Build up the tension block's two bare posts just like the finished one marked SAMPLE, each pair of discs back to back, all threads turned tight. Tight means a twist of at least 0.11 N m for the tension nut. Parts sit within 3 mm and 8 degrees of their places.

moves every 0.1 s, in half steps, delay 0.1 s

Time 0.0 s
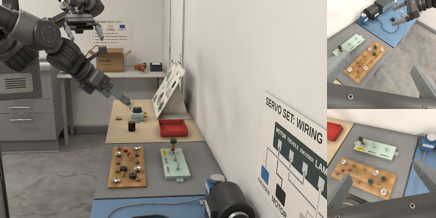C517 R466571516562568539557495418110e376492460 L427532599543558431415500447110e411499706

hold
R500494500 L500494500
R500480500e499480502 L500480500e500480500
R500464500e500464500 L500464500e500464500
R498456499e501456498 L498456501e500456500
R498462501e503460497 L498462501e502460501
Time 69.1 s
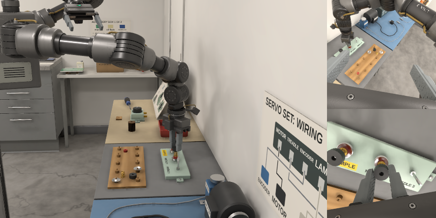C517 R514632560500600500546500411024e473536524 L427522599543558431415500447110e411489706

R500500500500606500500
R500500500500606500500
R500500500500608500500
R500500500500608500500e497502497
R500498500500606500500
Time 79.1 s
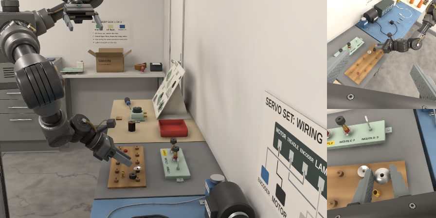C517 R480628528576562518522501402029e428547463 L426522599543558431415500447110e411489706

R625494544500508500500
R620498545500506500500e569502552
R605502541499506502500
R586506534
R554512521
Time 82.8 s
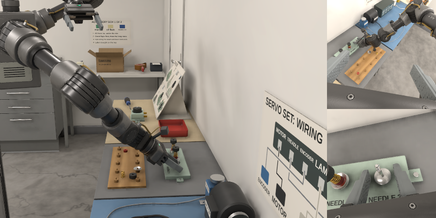C517 R517642541577563513516500401042e448556482 L427522599543558431415500447110e411489706

hold
R488490499
R472480497
R448472494499502498500
R425466494
R404472497501500496500
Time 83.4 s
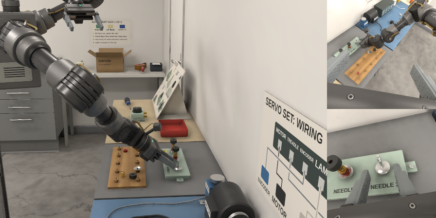C517 R507636540577562512515500401042e444554477 L427522599543558431415500447110e411489706

R390480501501502496500
R392492502501502496500
R406504502501502496500
R435516497499502498500
R464520496
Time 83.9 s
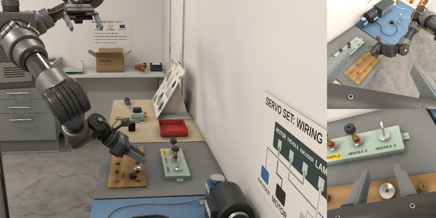C517 R482635540579560512514500401042e436565475 L427522599543558431415500447110e411489706

R486514498
hold
hold
hold
R502512501
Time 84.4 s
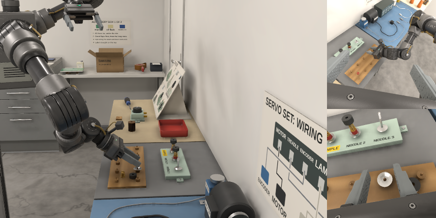C517 R480637540579560511514500401042e435568476 L427522599543558431415500447110e411489706

R502522499
R501526498
R500524500
R500516500
hold
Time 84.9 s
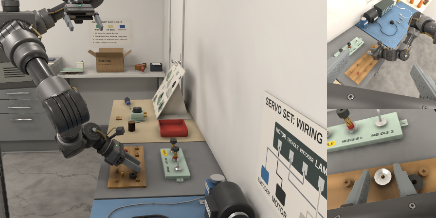C517 R480642540579560511514500401042e436570478 L427522599543558431415500447110e411489706

hold
R498500499500500500483
hold
hold
hold
hold
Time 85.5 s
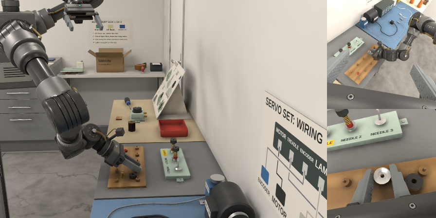C517 R480643540579560511514500401029e435570478 L427522599543558431415500447110e411489706

R499498502500500500495
hold
R500500500
hold
R500498500
R500488500
R502474501
R510456501
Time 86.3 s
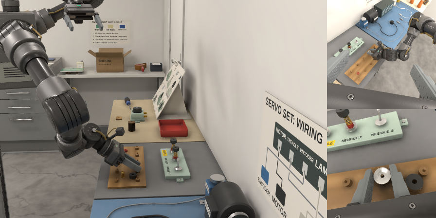C517 R480641540579560511514500401029e435569477 L427522599543558431415500447110e411489706

R522442502
R549442503
R573450505501498502500
R593466502
R600482498501498504500
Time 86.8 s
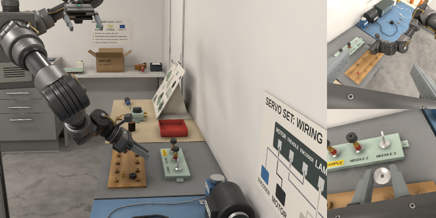C517 R493627541579560512515500401029e439553472 L427522599543558431415500447110e411489706

R600492498
R587500499499498504500
R566508501e529492524
R541514501499500502500
R518514501
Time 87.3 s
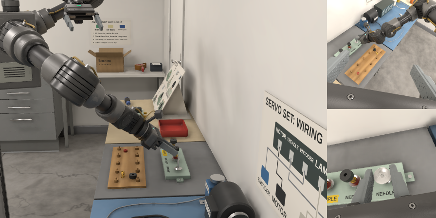C517 R515627540578561513516500401029e445549477 L427522599543558431415500447110e411489705

hold
hold
hold
R500500500
R502502501
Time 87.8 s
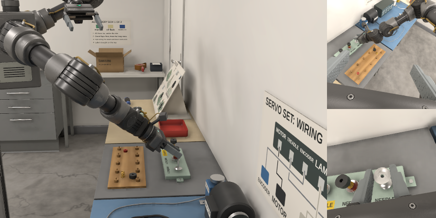C517 R517629540578562512516500401029e446549477 L427522599543558431415500447110e411489706

R503504503
R501508504
R499510504
R499510502
R500510500
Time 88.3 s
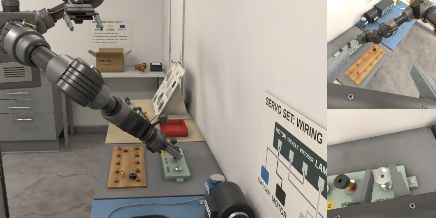C517 R517631541578562512516500401029e446551478 L427522599543558431415500447110e411489706

R500510500
R500510500
R500510500
R498512499
R498512499
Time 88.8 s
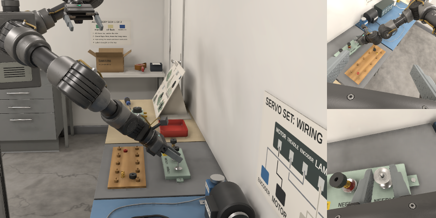C517 R517634541578562512516500401029e447552479 L427522599543558431415500447110e411489706

R500510500
R500510500
R500510500
R499510502
R499510502
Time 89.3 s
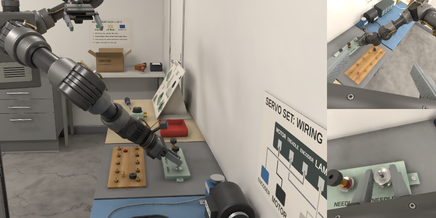C517 R517637541578562512516500401029e447554480 L427522599543558431415500447110e411489706

R498510499
R498512499
R500512500
R500510500
R500506500500500500513
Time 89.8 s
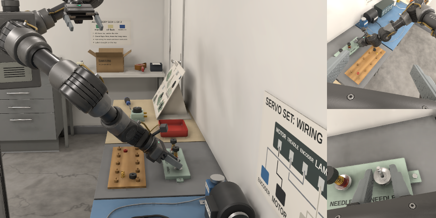C517 R517640541578562512516500401029e447556481 L427522599543558431415500447110e411489706

R500504500
hold
hold
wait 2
R486490498
R469478500500498500500
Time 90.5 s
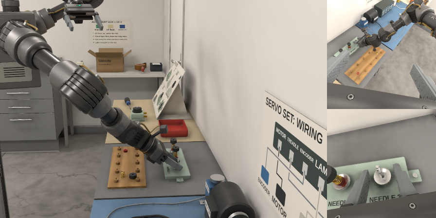C517 R517640541578562512516500401042e447556481 L427522599543558431415500447110e411489706

R445470512500492500500
R423466531500486500485
R409476560500474500500
R404488588500462500500e498512501
R405496601500456500500e507522514
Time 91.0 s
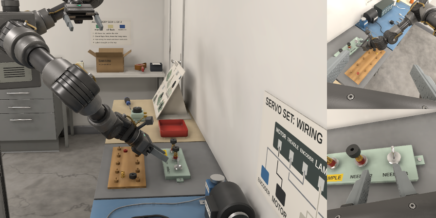C517 R498633550575562523530500405028e443555477 L427522598543558431415500447110e411489706

R406498603501454498500e507528519
R404498603501456498500
R403500600500456500500
R409506591500460500500
R423514579502468501500
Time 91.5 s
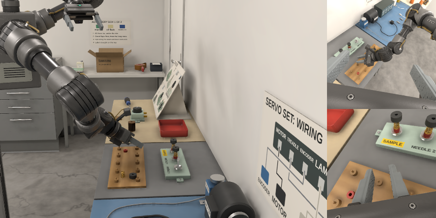C517 R473633577560562551565499424027e445564483 L427522599543558431415500447110e411489706

R447522552502480501500e508536533
R472526526
R489518511
hold
hold
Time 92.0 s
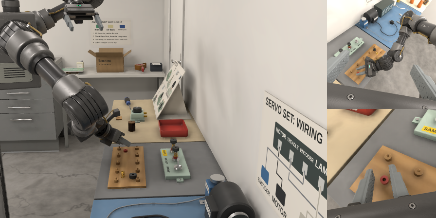C517 R463638587553561558574500432027e446571489 L427522599543558431415500447110e411489706

hold
R501510498
R501522498
R500528500
R500526500
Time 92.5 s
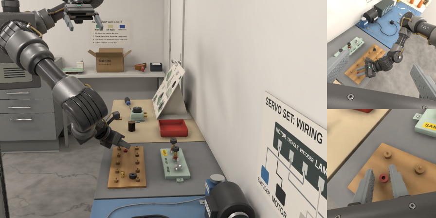C517 R463641587553561558574500432027e446573490 L427522599543558431415500447110e411489706

R500516500
hold
hold
R500500500500500500484
hold
hold
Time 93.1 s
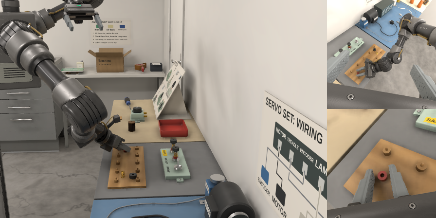C517 R464644587553561558574500432018e445574490 L427522599543558431415500447110e411489706

hold
hold
hold
R500486500
R502472501
R508450494500504500500
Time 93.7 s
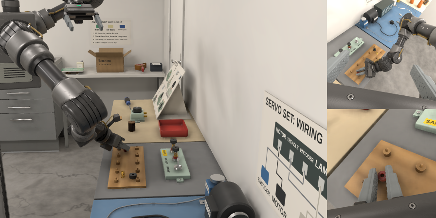C517 R464641587553561558574500432016e446572489 L427522599543558431415500447110e411489706

R519432484500508500500
R548430461500520500500
R575440437500532500500e503436466
R594458420500538500500e503432468
R602478414500540500500
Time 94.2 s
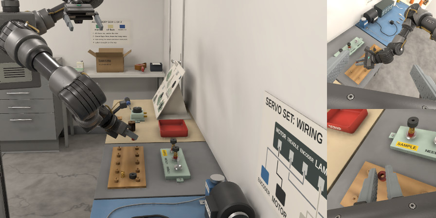C517 R478625574564561546558500418016e446558481 L427522599543558431415500447110e411489706

R604494412498540499500
R603498412498540499500
R605498410500540500500
R600498413500538500500
R587502424500530500500e508476500
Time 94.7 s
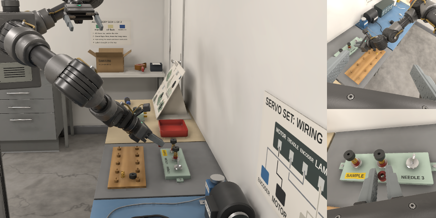C517 R506624551577561520525500403015e445549477 L427522599543558431415500447110e411489706

R568506440498520499500e509484505
R543512462498510499500e503498503
R522516479
R508510492
R502502499500500500500
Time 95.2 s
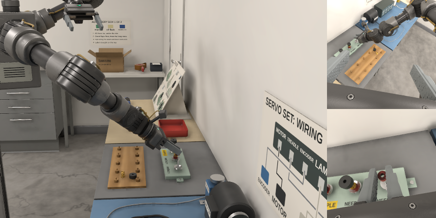C517 R517627541578561512516500401015e446548477 L427522599543558431415500447110e411489706

hold
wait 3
R500502500
R499506502
R499510502
R500510500
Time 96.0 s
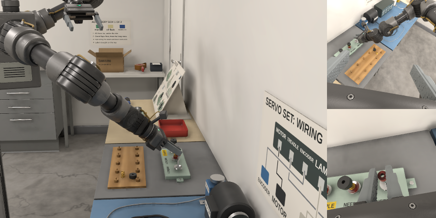C517 R517628541578561513516500401015e447548478 L427522599543558431415500447110e411489706

R500510500
R498510499
R498510499
R500510500
R499510502
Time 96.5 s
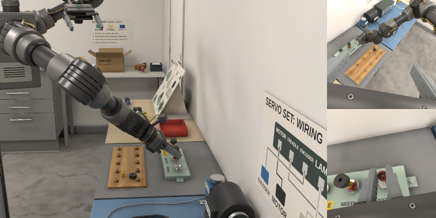C517 R517631541578561512516500401015e447550479 L427522599543558431415500447110e411489706

R500510500
R500510500
R500510500
R498510499
R500510500
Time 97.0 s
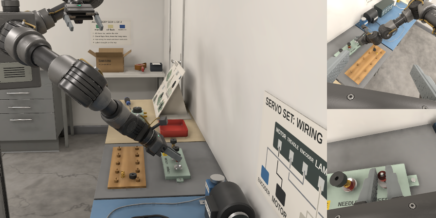C517 R517634541578561512516500401015e447552480 L427522599543558431415500447110e411489706

R500510500
R500512500
R498512499
R500510500
R500508500
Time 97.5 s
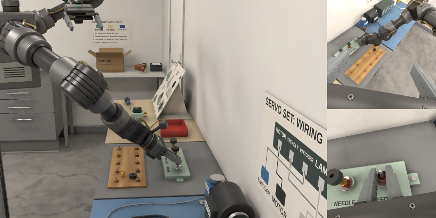C517 R517637541578561512516500401016e448553481 L427522599543558431415500447110e411489706

R500508500500500500513
hold
R499502502
hold
hold
